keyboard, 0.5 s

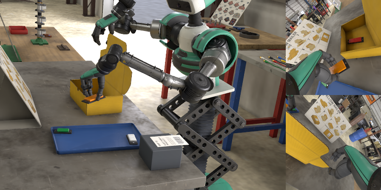R -150 440 1926, -5 99 13, -90 1 -43, 28, tips 15 26 124, 23 68 125, 6 69 125, -10 40 66, -21 40 59. L -145 568 1527, 0 100 0, 81 0 -59, 29, tips 15 -24 124, 24 -68 126, 6 -68 125, -10 -43 57, -22 -42 52. Base. Camera 688, 3 34 94, 100 -9 0

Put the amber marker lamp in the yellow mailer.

R> x1 L> f3 w76 e20 x14
